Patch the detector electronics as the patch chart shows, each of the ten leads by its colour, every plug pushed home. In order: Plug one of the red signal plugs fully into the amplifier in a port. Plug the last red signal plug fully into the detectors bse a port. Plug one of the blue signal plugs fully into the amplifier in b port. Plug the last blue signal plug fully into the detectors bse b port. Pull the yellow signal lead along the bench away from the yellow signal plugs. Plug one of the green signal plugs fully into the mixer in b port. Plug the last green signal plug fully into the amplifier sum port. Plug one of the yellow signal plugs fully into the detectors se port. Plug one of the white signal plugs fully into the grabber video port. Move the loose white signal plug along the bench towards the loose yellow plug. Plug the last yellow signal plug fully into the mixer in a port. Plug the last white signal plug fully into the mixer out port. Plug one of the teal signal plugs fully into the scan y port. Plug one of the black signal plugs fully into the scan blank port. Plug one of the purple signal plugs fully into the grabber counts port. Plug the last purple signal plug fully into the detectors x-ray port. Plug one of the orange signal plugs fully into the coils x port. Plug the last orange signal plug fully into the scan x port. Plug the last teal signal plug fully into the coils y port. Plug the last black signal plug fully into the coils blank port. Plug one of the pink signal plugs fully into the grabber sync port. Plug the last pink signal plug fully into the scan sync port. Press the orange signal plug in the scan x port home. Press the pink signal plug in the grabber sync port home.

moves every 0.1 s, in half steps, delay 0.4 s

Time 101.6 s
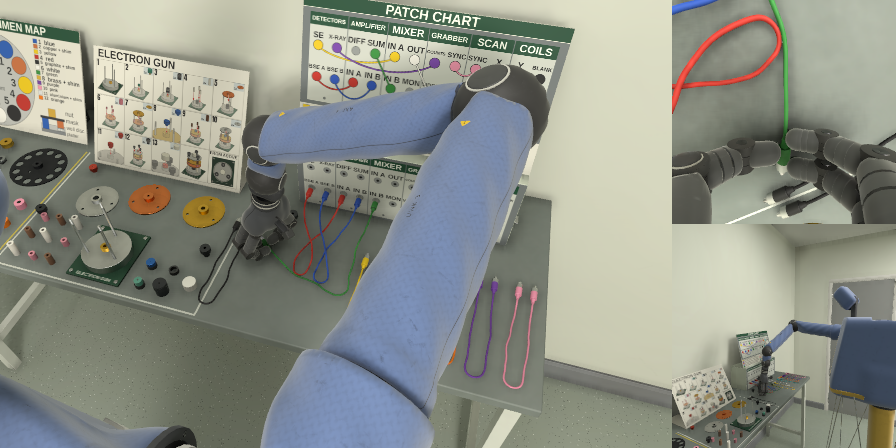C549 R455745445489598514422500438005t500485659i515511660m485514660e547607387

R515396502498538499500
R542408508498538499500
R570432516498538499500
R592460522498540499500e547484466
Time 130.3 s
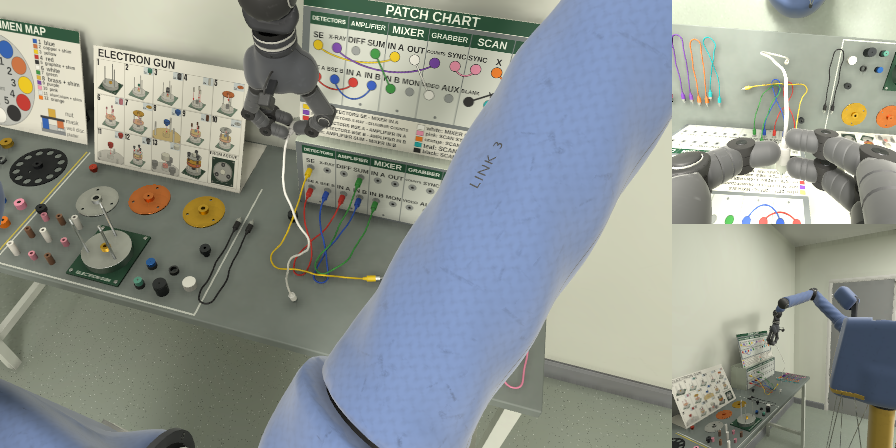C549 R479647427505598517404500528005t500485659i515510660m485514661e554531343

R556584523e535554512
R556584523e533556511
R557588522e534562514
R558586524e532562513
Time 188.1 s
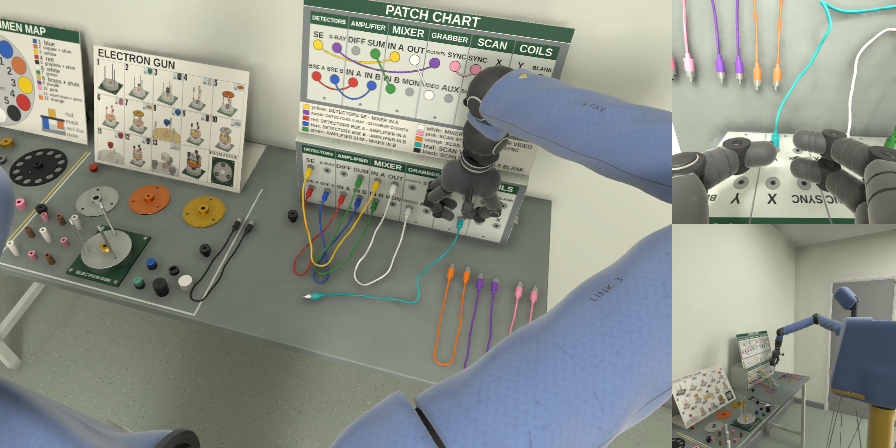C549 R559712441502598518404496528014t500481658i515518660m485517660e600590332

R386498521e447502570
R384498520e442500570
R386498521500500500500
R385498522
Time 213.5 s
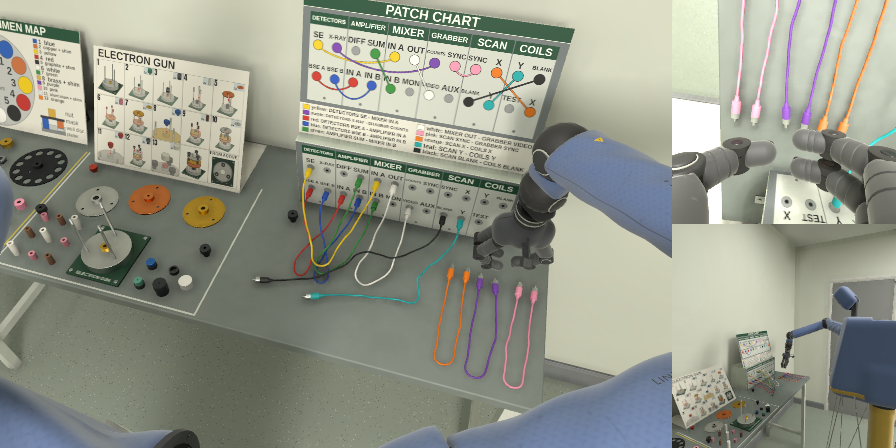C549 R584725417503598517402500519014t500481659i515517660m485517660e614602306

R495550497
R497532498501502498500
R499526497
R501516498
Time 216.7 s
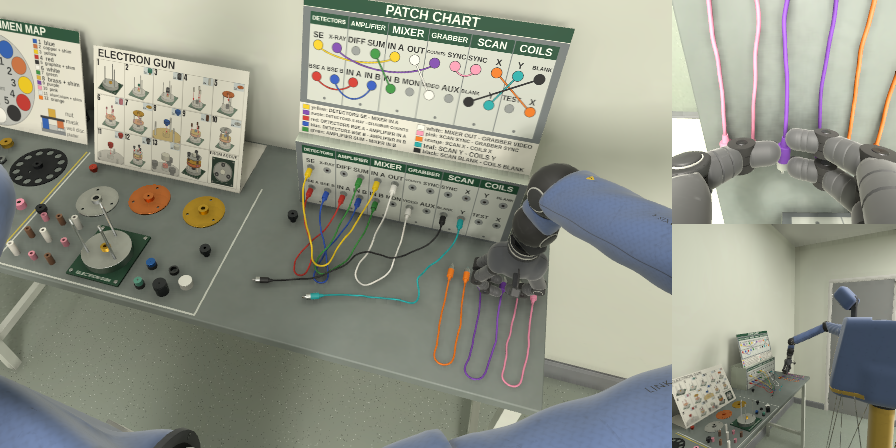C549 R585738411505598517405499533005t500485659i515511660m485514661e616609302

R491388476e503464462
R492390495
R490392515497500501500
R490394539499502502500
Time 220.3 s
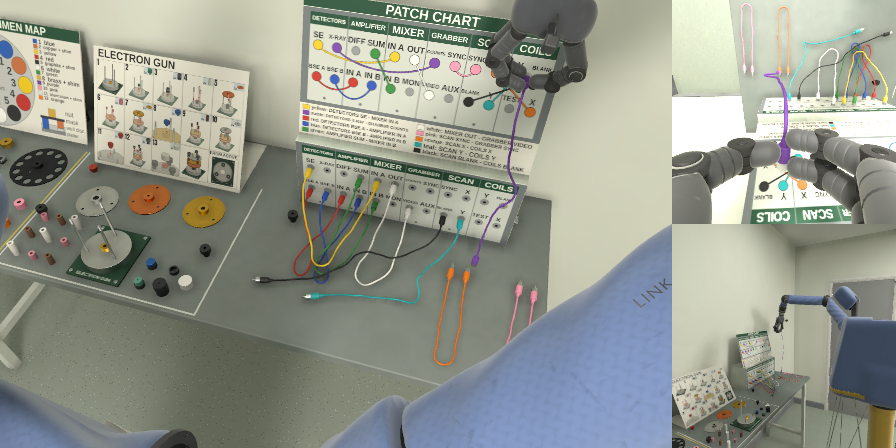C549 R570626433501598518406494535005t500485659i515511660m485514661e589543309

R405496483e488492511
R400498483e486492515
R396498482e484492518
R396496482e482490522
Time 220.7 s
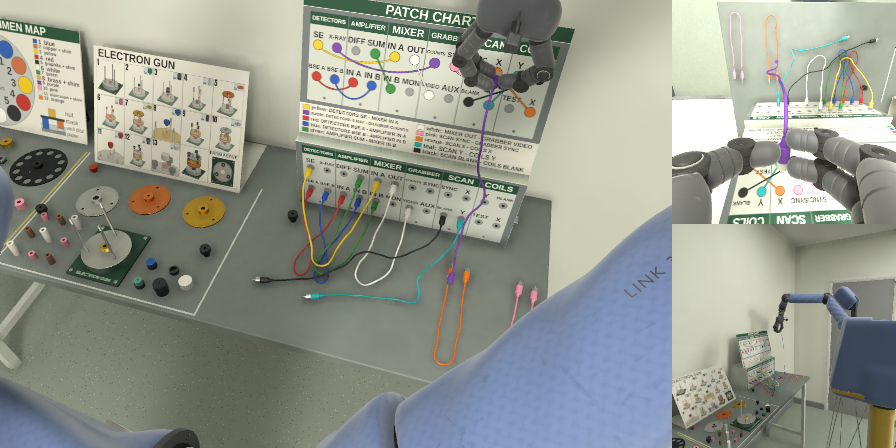C549 R556625431501598518406495535005t500485659i515511660m485514661e586538309

R396496482e481490523
R396496482e477490526
R394498481e475488529
R396498482e472488530
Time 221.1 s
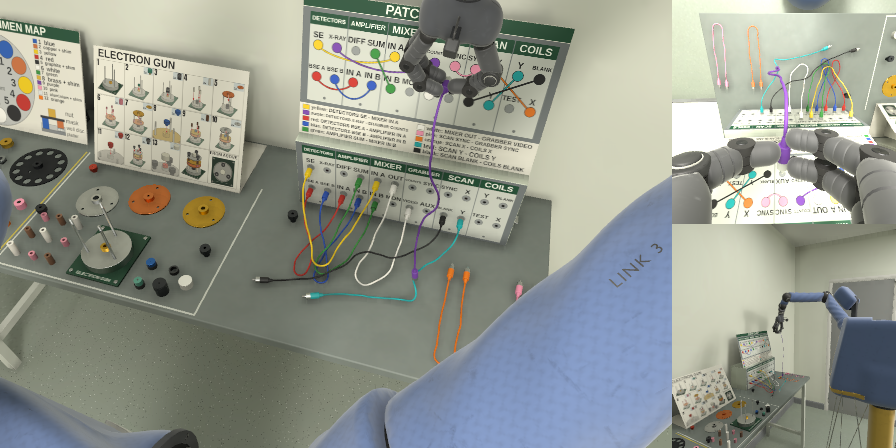C549 R533625427501598518406495535005t500485659i515511660m485514661e580534313

R395498484e469488530
R396498482e467490534
R394496481e464488534
R397496480e463488536
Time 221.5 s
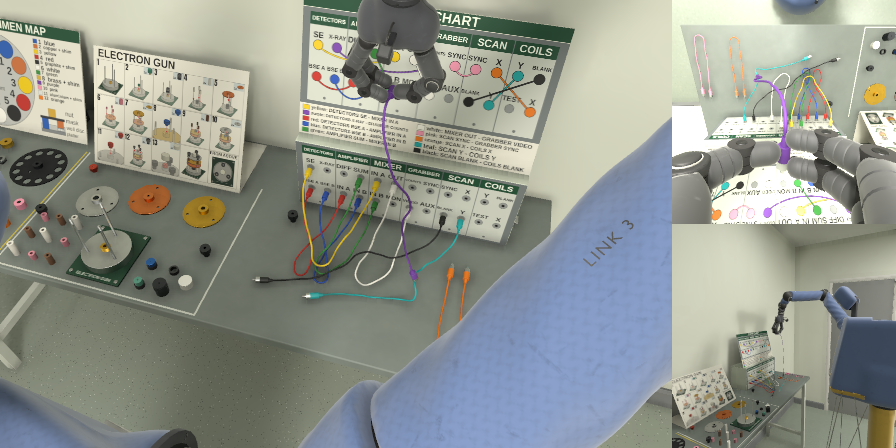C549 R512625424501598518406495535005t500485659i515511660m485514661e574530318

R403498482e463490533
R411498484e464490532
R419498487e465492530
R427498488e469494528
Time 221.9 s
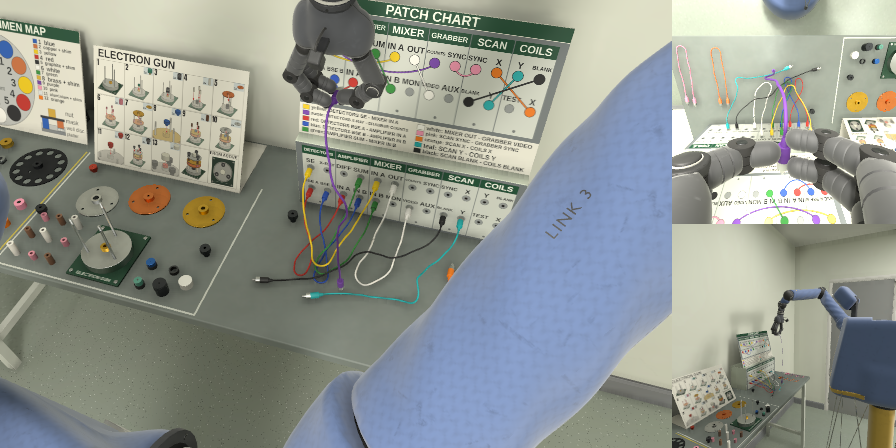C549 R493625421501598518406495535005t500485659i515511660m485514661e567527324

R436510489e476500527
R445522490
R453534492
R460542492
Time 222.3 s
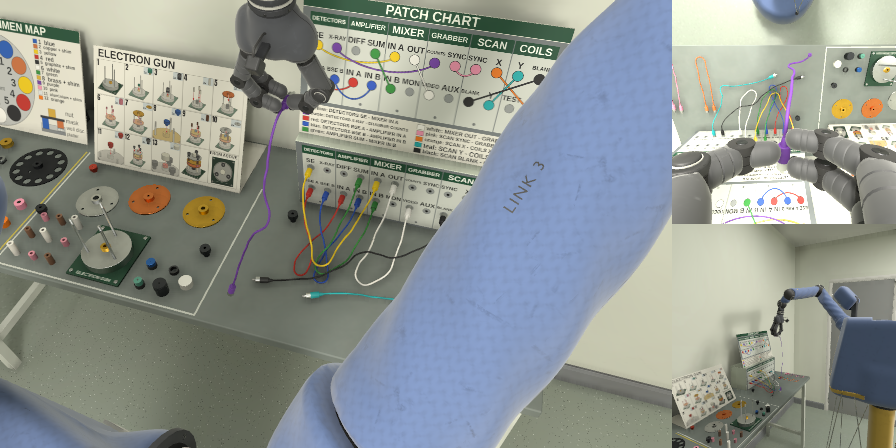C549 R473625417501598518406495535005t500485659i515511660m485514661e555523332

R468554494
R483562497e502528534
R514564508e518534523
R544560520e536540513
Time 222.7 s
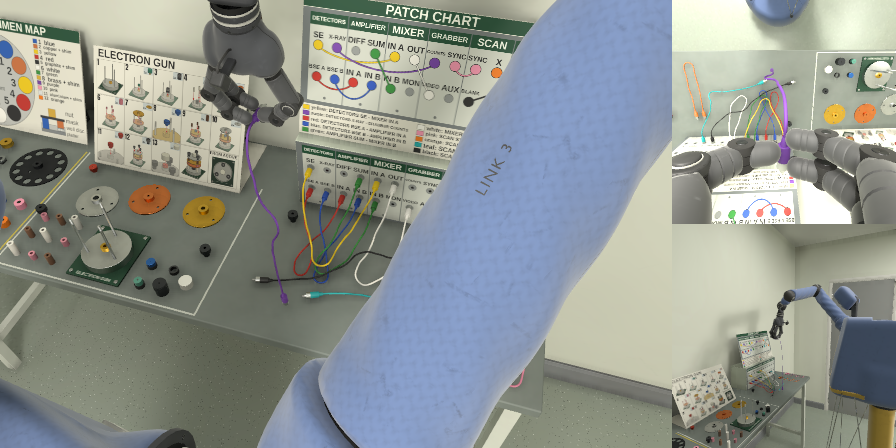C549 R463632416501598518406494535005t500485659i515511660m485514661e551525339

R565560528e549548509
R572564533e555556510
R573570534e559570515
R572570535
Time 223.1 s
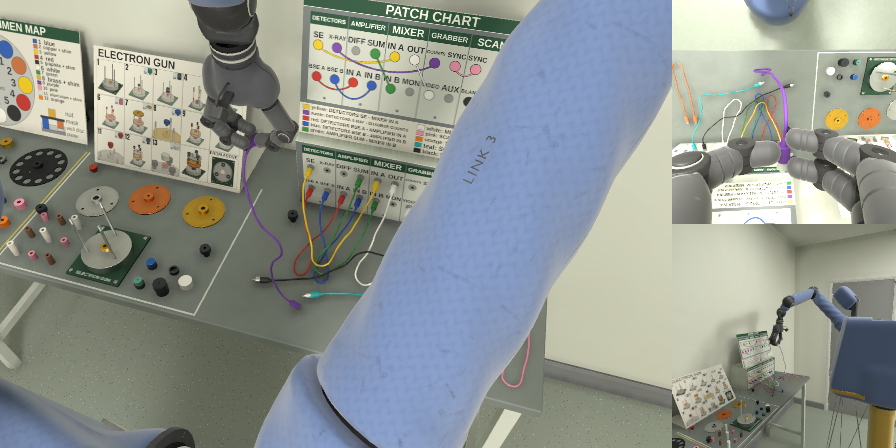C549 R466646418500598517406494535005t500485659i515511660m485514661e553531344

R570568534
R573566534
R573566534e539552501
R573566534e537550502
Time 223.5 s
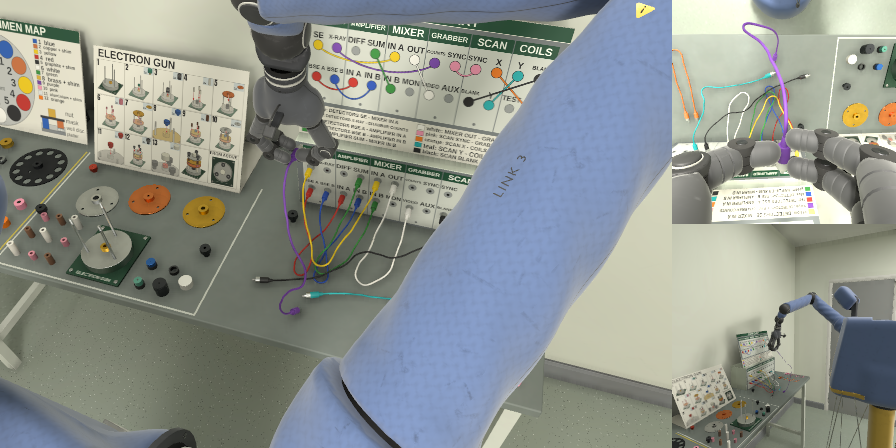C549 R481661425500599517406494535005t500485659i515511660m485514661e564543347

R572568533e534550502
R573568534e534552502
R572568535e531552503
R572566535e531554503
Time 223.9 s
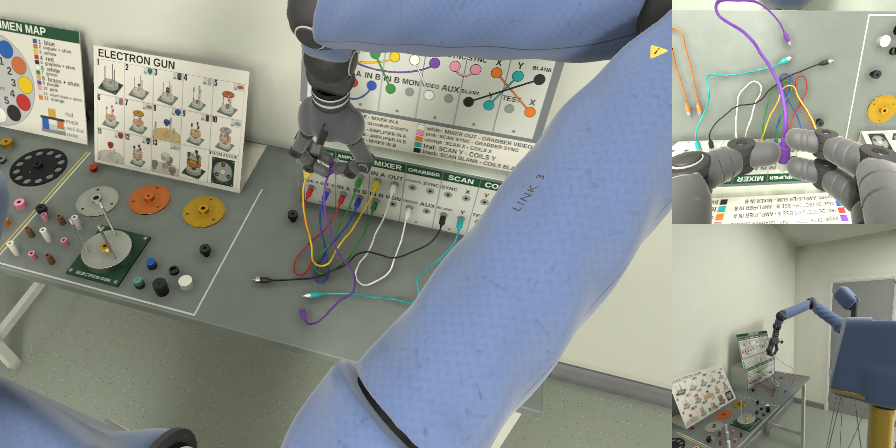C549 R495674432500599517406494535005t500485659i515511660m485514661e570551347

R573568534e528554504
R570570534e522550507
R569572536
R562572536e523570512
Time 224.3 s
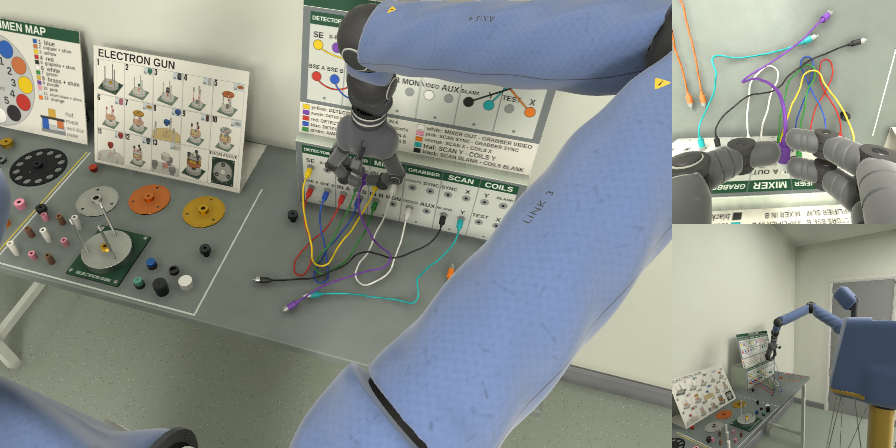C549 R512689440500599517406494535005t500485659i515511660m485514661e577561348

R549564531e527582510
R538554526
R523538519
R511522512
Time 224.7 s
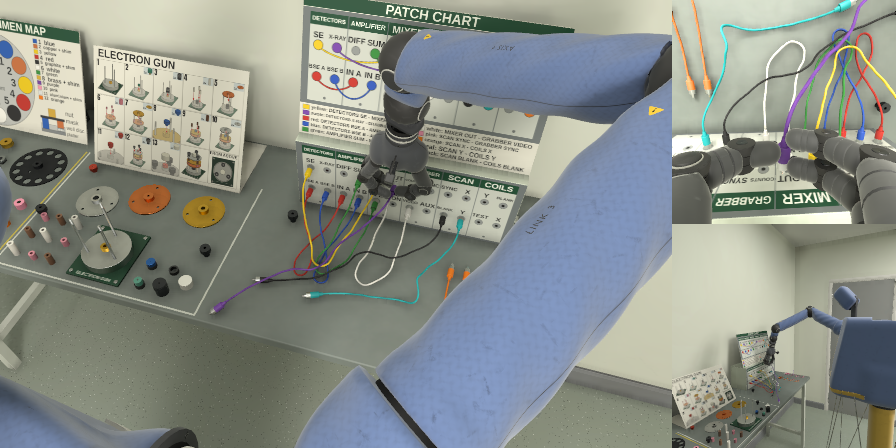C549 R527704447500599517406494535005t500485659i515511660m485514661e581571350

R504510505
R499500502
hold
hold
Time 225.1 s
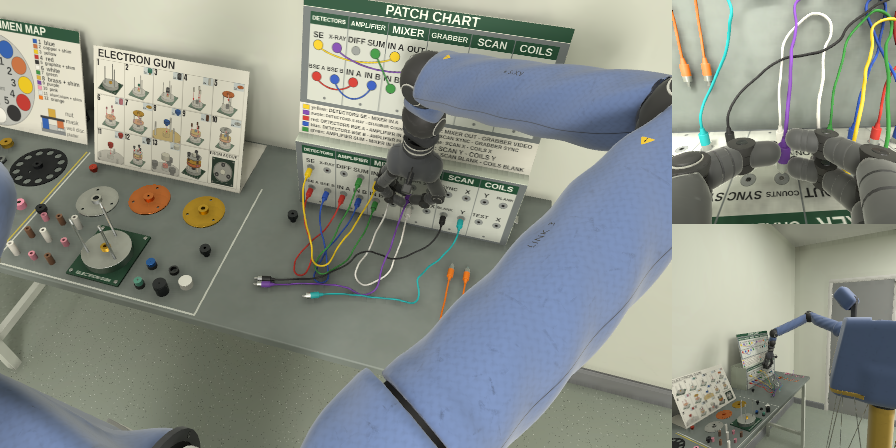C549 R535716453500599517406494535005t500485659i515511660m485514661e584584352

hold
hold
R498498499
hold
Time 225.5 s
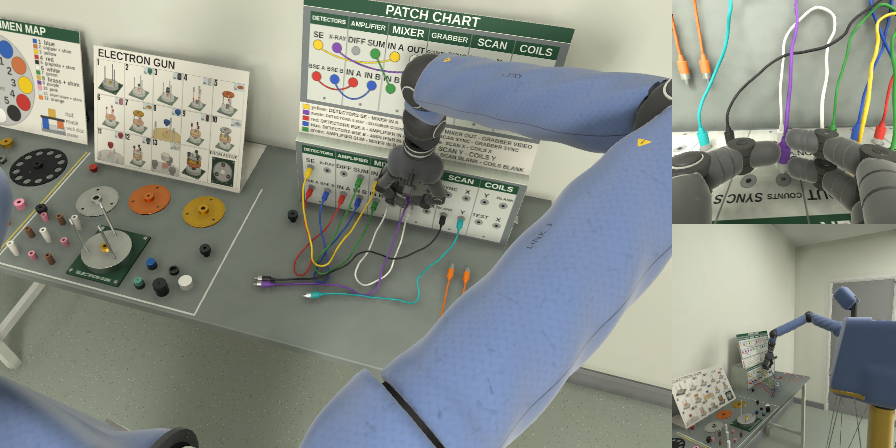C549 R535716453501598518406494535005t500485659i515511660m485514661e584585352

R498498499
hold
hold
R499496506503500499500
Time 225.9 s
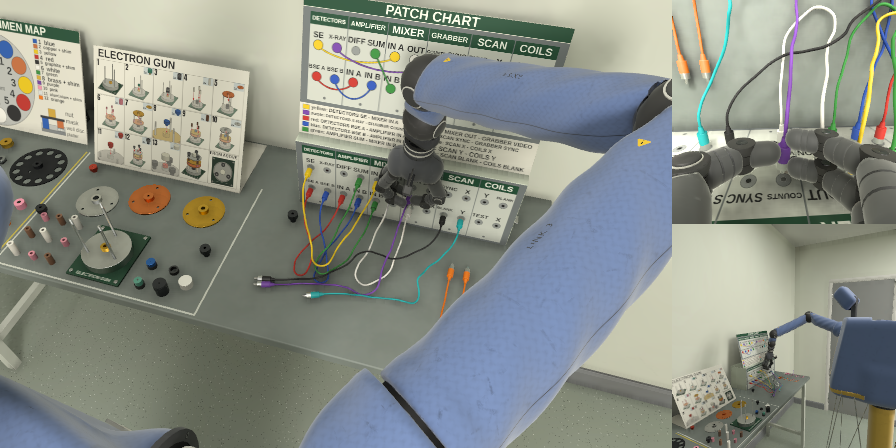C549 R535717453501598518406494535005t500485659i515511660m485514661e585585352

R502496513503498499500
R503496514
R502496513
R500496512
R503494511
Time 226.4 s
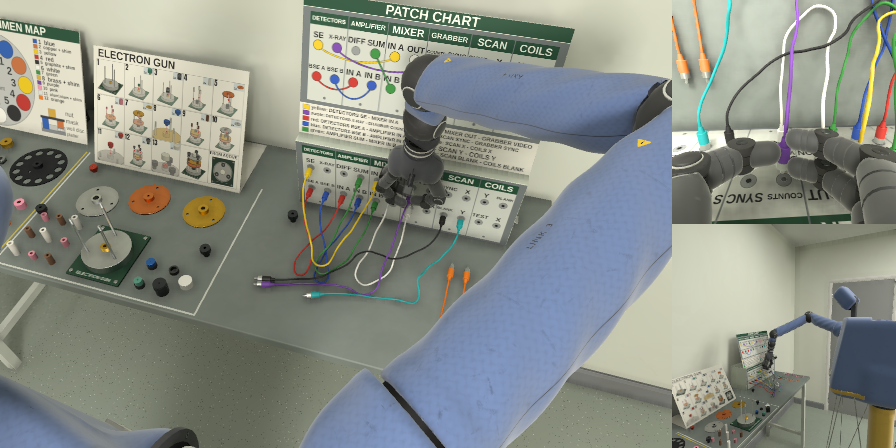C549 R536716455501598519406494535005t500485659i515511660m485514661e584585352

R503494511
R503494511
R503496511
R503494511
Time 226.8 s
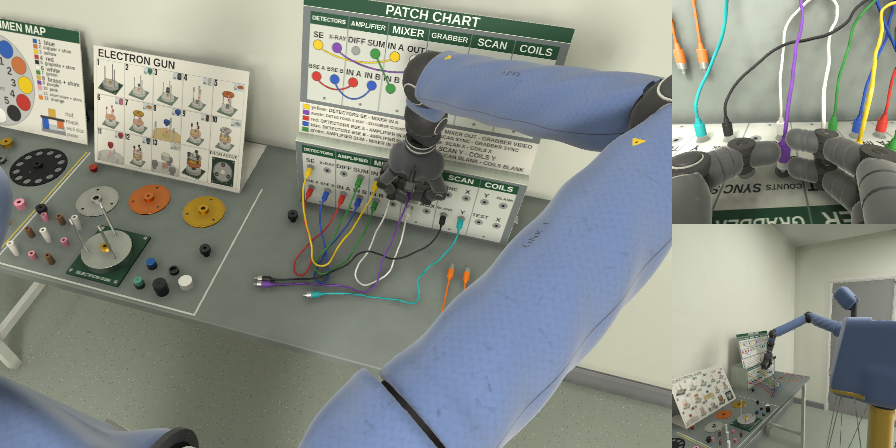C549 R536716457500598519406494534005t500485659i515511660m485514661e584586353

R503494511
hold
hold
R500496507t500503499i500498499m500497499
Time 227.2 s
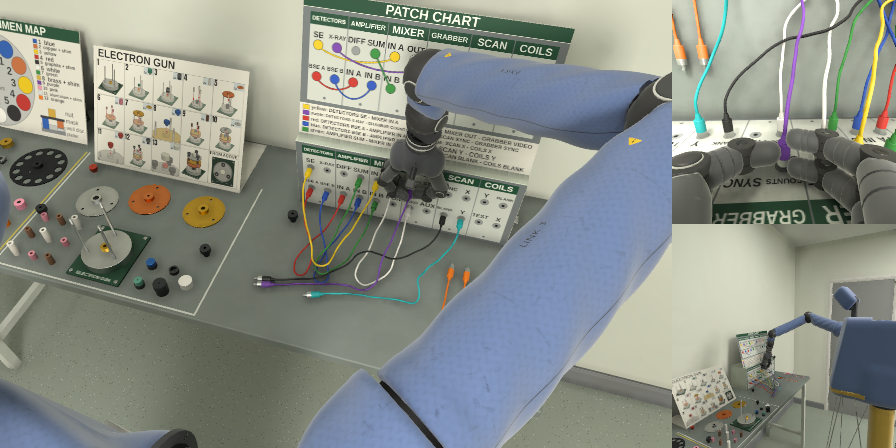C549 R537716458500598519406494533005t500485659i515511660m485514661e583586354

R500494504t500501500i500499500m500500501
R498494499501498503500t500498500i500502500m500502500
R496494491501496506500t500497500i500503500m500503500e514502485
R489496479501494506500t500495500i500505500m500505500e516500482
R483496471501494506500
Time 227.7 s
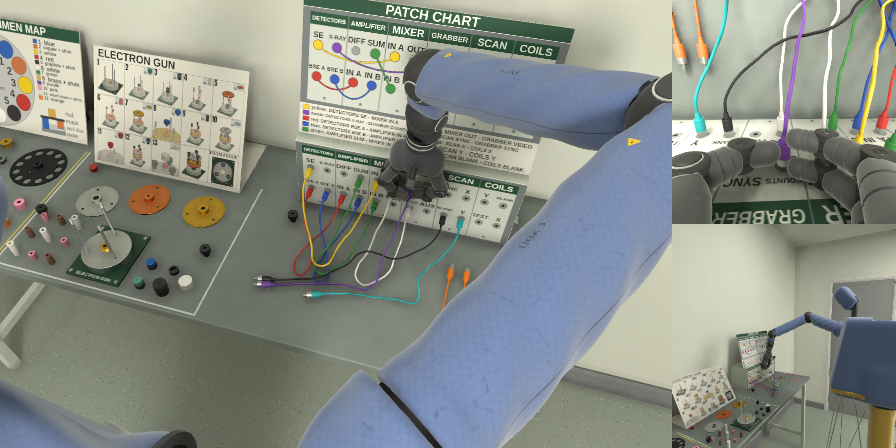C549 R537716458500598519406494533005t500485659i515511660m485514661e583586354

R480498476t500498500i500504500m500502500
R482498491t500500499m500500499
R490500505m500499499
R499500513
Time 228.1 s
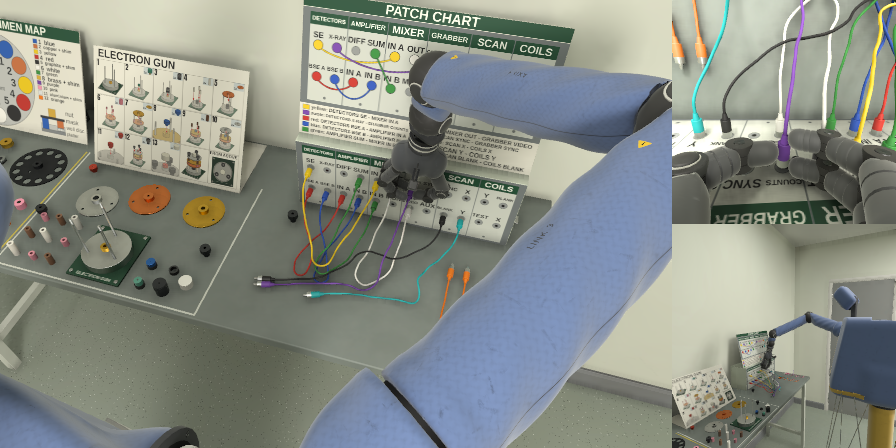C549 R536716457497598520405491530011t500482659i515514660m485517661e585585352

R503498514
R505494515
R504494517
R501496517
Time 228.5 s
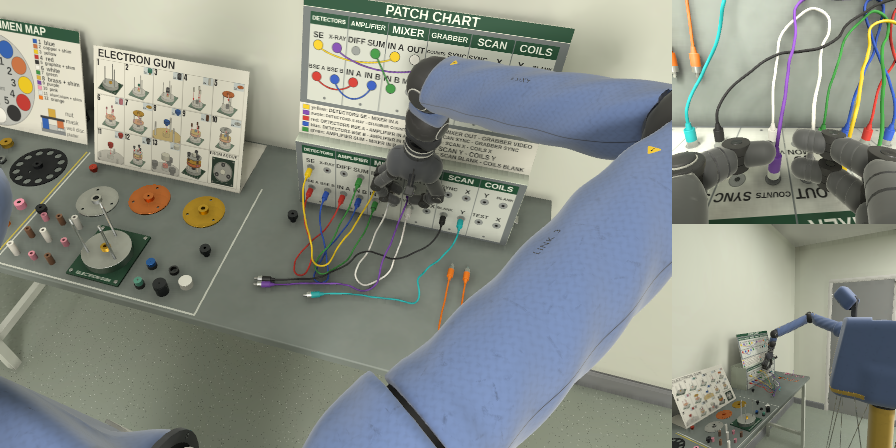C549 R533716454495598520405490529015t500481659i515517660m485518661e586586351

Rt500501501
hold
R500496512
hold
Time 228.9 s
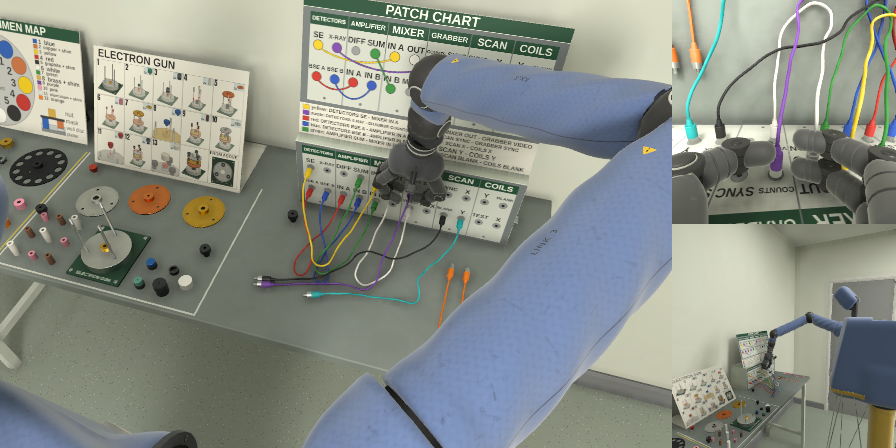C549 R534716456495598520405490529015t500481658i515518660m485518660e586587351

R499496509t500501502
R499494494
R500488481
R499472476e510482480
R493454477500496500500t500500499
R466460474500478500500
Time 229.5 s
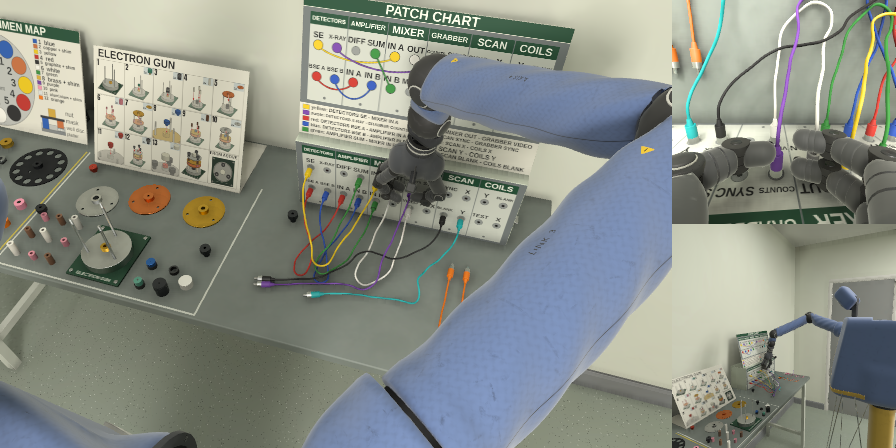C549 R534716456496598519405490530015t500481658i515518660m485518660e585587352

R436482467501458498500
R416496464502448497500
R407496461502442497500e481484516
R403496459502438497500e477480518
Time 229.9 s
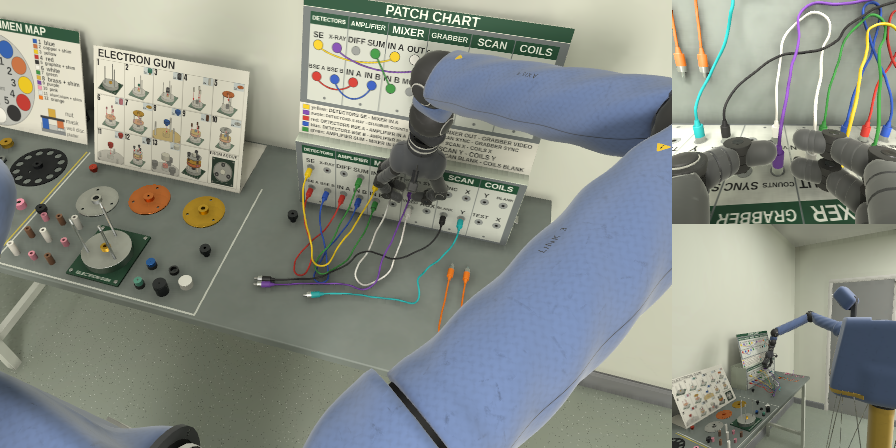C549 R534712453495598520405490528014t500481660i515518660m485518660e587583348

R403496459502436497500e475484522
R404496457502432497500e472488525
R402496458502430497500e468486529
R403496459501432498500e464484532
